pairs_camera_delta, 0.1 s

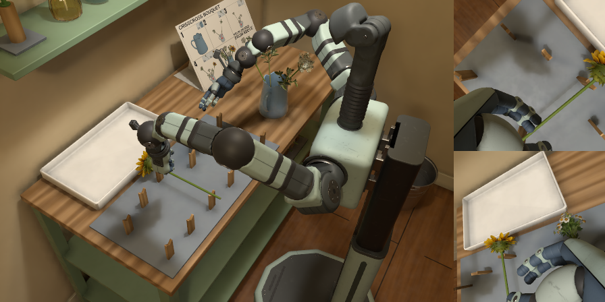R -71 -147 1424, -48 81 -35, -39 16 91, 20, tips 12 23 105, 20 55 105, 5 56 105, -9 34 56. L -171 21 1322, 33 -14 93, 23 -95 -22, 20, tips 12 -23 104, 20 -55 106, 6 -56 105, -8 -34 55. Base. Camera 1184, 0 -70 -71

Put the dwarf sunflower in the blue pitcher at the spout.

R: position x=-1 y=-2 z=+4 rotation rx=-0.2 ry=+0.2 rz=+0.0 grip=-1 thumb thumb_x=+0 thumb_y=+0 thumb_z=+0 index index_x=+0 index_y=+0 index_z=+0 middle middle_x=+0 middle_y=+0 middle_z=+0 ring ring_x=+0 ring_y=+0 ring_z=-1 | L: position x=+0 y=-2 z=+3 rotation rx=-0.1 ry=+0.1 rz=+0.1 thumb thumb_x=+0 thumb_y=+0 thumb_z=+0 index index_x=+0 index_y=+0 index_z=+0 middle middle_x=+0 middle_y=+0 middle_z=+0 ring ring_x=+0 ring_y=+0 ring_z=-1 | base forward=-12 left=+11 turn_left=+1.5
